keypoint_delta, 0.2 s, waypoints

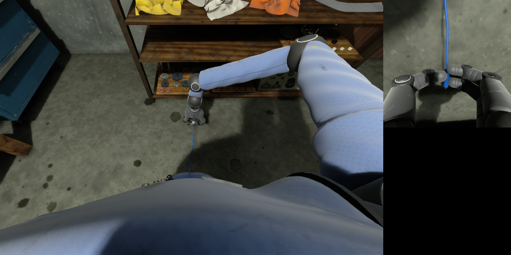R 15 882 497, -1 100 1, -99 -1 16, 1, tips 0 -12 158, 15 10 159, -15 13 160. Base. Head 0 62. Camera 938, 0 89 47, 100 0 0

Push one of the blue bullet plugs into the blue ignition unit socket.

R486449480498500499507501497t500506497i500496498m500492497 B500500500
